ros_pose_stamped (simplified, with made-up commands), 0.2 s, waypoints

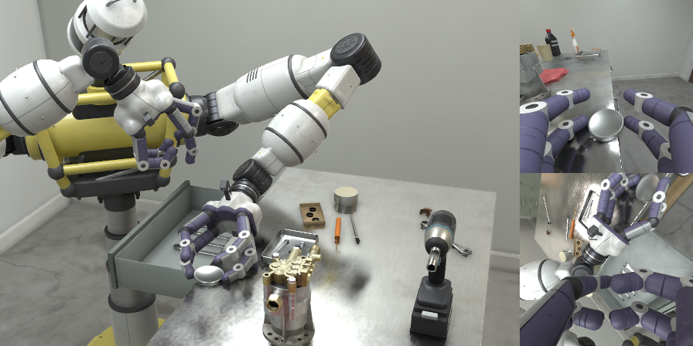R 517 202 378, -5 56 -83, 7 -83 -56, 0, tips 0 0 234, 29 18 173, -29 18 174, -29 -18 174. L 740 208 189, 83 -51 -24, -54 -84 -9, 63, tips 29 44 234, 29 -44 234, -29 -49 234, -29 48 234. Camera 2104 71 1045, -89 18 -41, 21 98 -3
right_pose: {position: {x: 0.5166, y: 0.2021, z: 0.3781}, orientation: {x: -0.956, y: -0.040, z: 0.013, w: 0.291}}
right_gripper: {position: 0.0000}
right_thumb: {thumb_x: 0.0005, thumb_y: 0.0004, thumb_z: 0.2343}
right_index: {index_x: 0.0295, index_y: 0.0183, index_z: 0.1730}
right_middle: {middle_x: -0.0295, middle_y: 0.0176, middle_z: 0.1736}
right_ring: {ring_x: -0.0295, ring_y: -0.0176, ring_z: 0.1736}
left_pose: {position: {x: 0.7401, y: 0.2081, z: 0.1886}, orientation: {x: 0.747, y: -0.249, z: 0.600, w: 0.142}}
left_gripper: {position: 0.0625}
left_thumb: {thumb_x: 0.0295, thumb_y: 0.0444, thumb_z: 0.2337}
left_index: {index_x: 0.0295, index_y: -0.0437, index_z: 0.2339}
left_middle: {middle_x: -0.0295, middle_y: -0.0488, middle_z: 0.2343}
left_ring: {ring_x: -0.0295, ring_y: 0.0480, ring_z: 0.2343}

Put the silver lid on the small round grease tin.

right_pose: {position: {x: 0.5167, y: 0.2022, z: 0.3780}, orientation: {x: -0.956, y: -0.040, z: 0.013, w: 0.291}}
right_thumb: {thumb_x: 0.0007, thumb_y: -0.0002, thumb_z: 0.2335}
right_index: {index_x: 0.0295, index_y: 0.0181, index_z: 0.1728}
right_middle: {middle_x: -0.0295, middle_y: 0.0177, middle_z: 0.1742}
right_ring: {ring_x: -0.0295, ring_y: -0.0176, ring_z: 0.1741}
left_pose: {position: {x: 0.7401, y: 0.2079, z: 0.1876}, orientation: {x: 0.748, y: -0.248, z: 0.599, w: 0.143}}
left_gripper: {position: 0.0534}
left_thumb: {thumb_x: 0.0295, thumb_y: 0.0417, thumb_z: 0.2336}
left_index: {index_x: 0.0295, index_y: -0.0377, index_z: 0.2330}
left_middle: {middle_x: -0.0295, middle_y: -0.0406, middle_z: 0.2334}
left_ring: {ring_x: -0.0295, ring_y: 0.0393, ring_z: 0.2334}
